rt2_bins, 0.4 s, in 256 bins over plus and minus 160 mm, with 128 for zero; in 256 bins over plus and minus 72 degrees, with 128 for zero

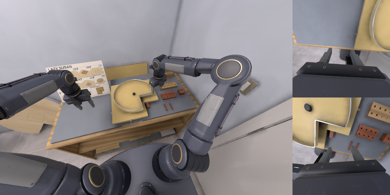R 494 -209 213, 0 1 -100, 36 -93 0, 62. L 444 254 240, 0 -1 -100, 2 -100 1, 60. Base. Head -14 52. Camera 46 -18 739, 60 -15 -79, -24 -97 0

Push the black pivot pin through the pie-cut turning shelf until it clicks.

0 90 61 151 128 128 128 70 128 128 128 128 128 128 115 128 128 128 128 128
